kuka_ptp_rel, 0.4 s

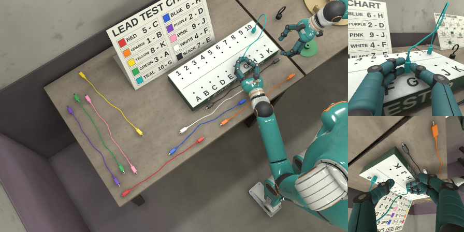R joints 84 71 -71 113 88 -52 -91, 495 -128 136, 23 44 -87, -88 47 0, 49, tips 0 -33 145, 12 33 147, -12 33 146. L joints 16 -5 -17 101 -8 -17 90, 557 17 68, 94 -34 -7, -34 -94 -4, 8, tips 0 16 145, 12 -9 146, -12 -9 146. Torso joints 455. Base. Camera 176 638 1351, 26 -18 -95, -59 -81 0

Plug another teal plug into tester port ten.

R: PTP_REL {A1 -0.05, A2 0.02, A3 -0.02, A4 0.11, A5 -0.08, A6 0.03, A7 0.09}
R: GRIP(49.7)
L: PTP_REL {A1 -0.03, A2 0.03, A3 -0.08, A4 0.86, A5 0.11, A6 -0.84, A7 -0.10}
L: GRIP(0.0)
L: SET_thumb({thumb_x 0.0, thumb_y 1.1, thumb_z 0.2})
L: SET_index({index_x 0.0, index_y -1.2, index_z 0.4})
